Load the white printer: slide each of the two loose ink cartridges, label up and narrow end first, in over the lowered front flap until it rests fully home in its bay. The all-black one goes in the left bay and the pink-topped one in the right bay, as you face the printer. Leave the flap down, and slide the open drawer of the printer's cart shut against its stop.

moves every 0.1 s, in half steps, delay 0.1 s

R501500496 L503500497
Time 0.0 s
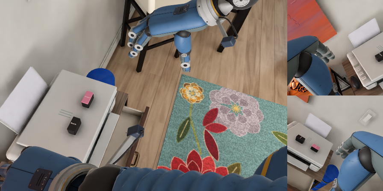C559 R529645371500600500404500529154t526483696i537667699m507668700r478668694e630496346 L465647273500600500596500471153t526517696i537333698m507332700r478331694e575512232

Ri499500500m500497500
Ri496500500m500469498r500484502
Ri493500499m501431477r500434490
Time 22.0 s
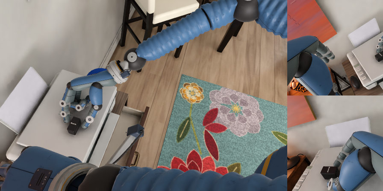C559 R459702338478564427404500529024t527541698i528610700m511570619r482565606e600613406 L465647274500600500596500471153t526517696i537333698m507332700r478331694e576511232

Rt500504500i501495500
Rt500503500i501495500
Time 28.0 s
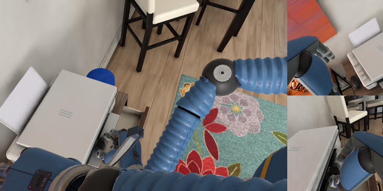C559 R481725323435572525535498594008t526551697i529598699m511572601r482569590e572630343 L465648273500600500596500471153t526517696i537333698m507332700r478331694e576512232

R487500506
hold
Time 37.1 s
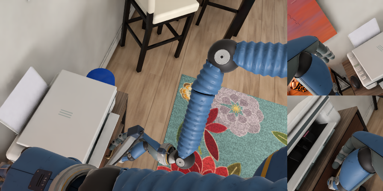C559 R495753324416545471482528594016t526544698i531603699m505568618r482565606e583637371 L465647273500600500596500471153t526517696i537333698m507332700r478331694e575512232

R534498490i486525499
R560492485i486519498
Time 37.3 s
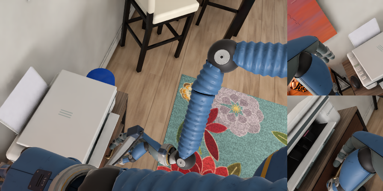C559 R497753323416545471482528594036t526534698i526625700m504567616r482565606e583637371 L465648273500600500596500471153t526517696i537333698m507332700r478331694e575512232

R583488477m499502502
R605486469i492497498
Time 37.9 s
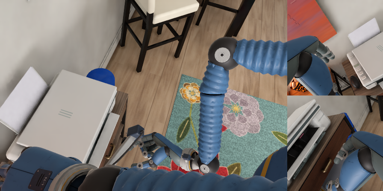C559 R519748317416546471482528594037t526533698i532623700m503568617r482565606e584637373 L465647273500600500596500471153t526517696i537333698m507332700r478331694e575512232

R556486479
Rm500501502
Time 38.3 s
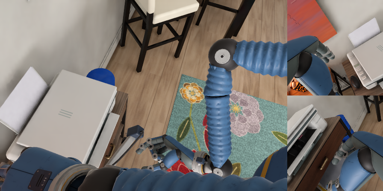C559 R527745314416545471482528594034t526533698i537618700m503569618r482565606e585639373 L465647273500600500596500471153t526517696i537333698m507332700r478331694e575512232

Rm500501501
hold
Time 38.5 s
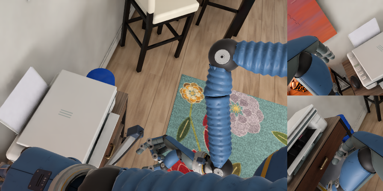C559 R527745314416545471482528594034t526533698i536618700m503569619r482565606e585639373 L465647273500600500596500471153t526517696i537333698m507332700r478331694e575512232

hold
Ri499499500m500501501
R503502499
R503502497
hold
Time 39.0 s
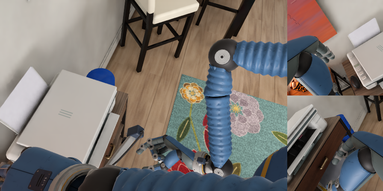C559 R528745314416545470482528594035t526533698i536618700m503569619r482565606e585639373 L465647273500600500596500471153t526517696i537333698m507332700r478331694e575512232

hold
Ri499498500m501501501
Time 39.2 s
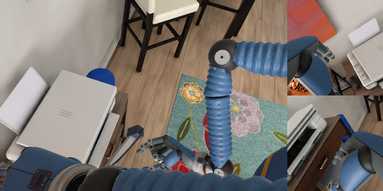C559 R528745313416545470482528594035t526533698i536618700m503569619r482565606e585639373 L465647273500600500596500471153t526517696i537333698m507332700r478331694e575512232

hold
hold
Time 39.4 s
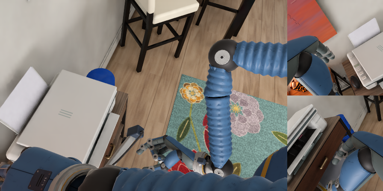C559 R528745313416545470482528594035t526533698i536618700m503569619r482565606e585639373 L465647273500600500596500471153t526517696i537333698m507332700r478331694e575512232

Ri499498500
hold
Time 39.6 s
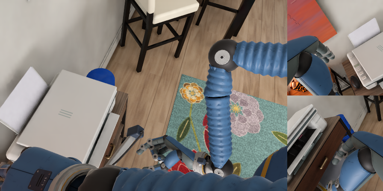C559 R528745313416545470482528594035t526533698i536618700m504569619r482565606e585639373 L465647273500600500596500471153t526517696i537333698m507332700r478331694e575512232

hold
Ri498498500
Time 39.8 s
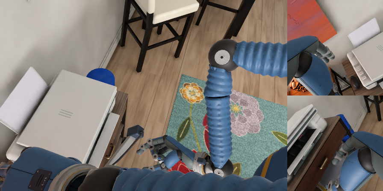C559 R528745313416545470482528594035t526533698i535618701m504569619r482565606e585639373 L465647273500600500596500471153t526517696i537333698m507332700r478331694e575512232

hold
hold
Ri499498499
hold
hold
hold
hold
hold
hold
hold
Rm501501501
hold
hold
hold
hold
hold
hold
Ri499498500
hold
hold
Ri499498500
Rm501501501
hold
Ri499498500
hold
Ri499499500
hold
hold
Ri499498500
hold
hold
hold
hold
Ri499498500
hold
hold
hold
Rm501501500
hold
hold
Rm500500501
Ri499499500
hold
hold
hold
hold
hold
Ri499499500m501500500
hold
hold
hold
Ri499499500
hold
hold
Rm501501501
Ri499499500
hold
Ri498499500
Ri498499499
Ri498499499
Ri498499499
hold
hold
Ri499500500
hold
hold
Rm499500500
hold
hold
Rm499500500
Ri500499500
Ri501500500m499500500
Rm499500500
Rm499500500
Rm499500500
Rm499500500
Ri501500500m499500500
Rm499500500
Rm499500500
Ri498500500
Ri498500500
Rm499500500
hold
Ri499500500
hold
Ri500499500m499501501
Rm498501501
hold
hold
hold
Ri499499500
Rm499500500
Rm498500500
Ri499499499
Ri500500499
Rm499501501
hold
Ri499499500m499501501
hold
hold
hold
Rm499501501
Ri499498500
hold
Ri499498500
hold
hold
Ri499498500
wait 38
done
